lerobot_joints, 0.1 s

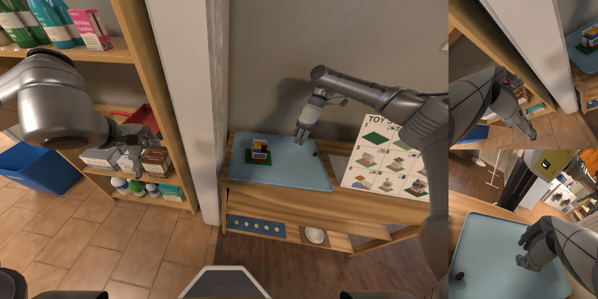R joints 76 58 -70 69 126 -102 -111, 638 -343 120, 0 1 -100, -77 64 1, 20, tips 16 34 132, 25 72 134, 7 68 134, -11 44 70. L joints 58 75 -29 141 -107 98 -108, 432 224 230, 0 0 -100, -100 0 0, 104, tips 9 10 133, 25 -112 135, 6 -113 135, -11 -113 131. Torso joints 623. Base. Camera 137 0 564, 70 0 -71, 0 -100 0
{"right_j1.pos": 75.9, "right_j2.pos": 58.1, "right_j3.pos": -70.0, "right_j4.pos": 69.0, "right_j5.pos": 126.4, "right_j6.pos": -102.3, "right_j7.pos": -111.0, "right_grip.pos": 19, "right_thumb_x.pos": 16.0, "right_thumb_y.pos": 34.1, "right_thumb_z.pos": 132.5, "right_index_x.pos": 24.8, "right_index_y.pos": 71.8, "right_index_z.pos": 134.4, "right_middle_x.pos": 6.9, "right_middle_y.pos": 68.4, "right_middle_z.pos": 133.7, "right_ring_x.pos": -10.9, "right_ring_y.pos": 43.5, "right_ring_z.pos": 69.7, "left_j1.pos": 58.3, "left_j2.pos": 74.7, "left_j3.pos": -28.6, "left_j4.pos": 140.7, "left_j5.pos": -107.2, "left_j6.pos": 97.9, "left_j7.pos": -107.6, "left_grip.pos": 100, "left_thumb_x.pos": 8.8, "left_thumb_y.pos": 10.0, "left_thumb_z.pos": 133.1, "left_index_x.pos": 24.9, "left_index_y.pos": -112.4, "left_index_z.pos": 134.9, "left_middle_x.pos": 6.5, "left_middle_y.pos": -112.6, "left_middle_z.pos": 135.3, "left_ring_x.pos": -11.4, "left_ring_y.pos": -113.2, "left_ring_z.pos": 131.3, "t1.pos": 622.8, "forward.pos": 0.0, "left.pos": 0.0, "turn_left.pos": 0.0}

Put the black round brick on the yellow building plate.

{"right_j1.pos": 74.5, "right_j2.pos": 57.7, "right_j3.pos": -70.5, "right_j4.pos": 61.1, "right_j5.pos": 123.3, "right_j6.pos": -106.1, "right_j7.pos": -119.0, "right_grip.pos": 11, "right_thumb_x.pos": 16.0, "right_thumb_y.pos": 45.2, "right_thumb_z.pos": 129.4, "right_index_x.pos": 24.8, "right_index_y.pos": 64.8, "right_index_z.pos": 133.4, "right_middle_x.pos": 5.9, "right_middle_y.pos": 63.4, "right_middle_z.pos": 132.7, "right_ring_x.pos": -10.9, "right_ring_y.pos": 43.5, "right_ring_z.pos": 68.7, "left_j1.pos": 58.3, "left_j2.pos": 74.7, "left_j3.pos": -28.6, "left_j4.pos": 140.7, "left_j5.pos": -107.2, "left_j6.pos": 97.9, "left_j7.pos": -107.7, "left_grip.pos": 100, "left_thumb_x.pos": 8.8, "left_thumb_y.pos": 10.0, "left_thumb_z.pos": 133.1, "left_index_x.pos": 24.9, "left_index_y.pos": -112.4, "left_index_z.pos": 134.9, "left_middle_x.pos": 6.5, "left_middle_y.pos": -112.6, "left_middle_z.pos": 135.3, "left_ring_x.pos": -11.4, "left_ring_y.pos": -113.2, "left_ring_z.pos": 131.3, "t1.pos": 622.9, "forward.pos": 0.1, "left.pos": 0.0, "turn_left.pos": 0.0}
